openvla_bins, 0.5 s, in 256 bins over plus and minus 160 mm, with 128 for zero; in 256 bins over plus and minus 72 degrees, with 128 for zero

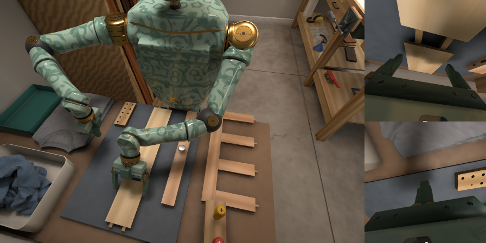R -374 55 823, 0 59 81, 20 -79 58, 0. L -202 259 715, -11 94 32, 97 17 -17, 110. Base. Camera 1569, -3 -60 -80

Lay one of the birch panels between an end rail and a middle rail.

128 128 128 128 128 128 1 128 132 133 128 128 128 255 128 128 128
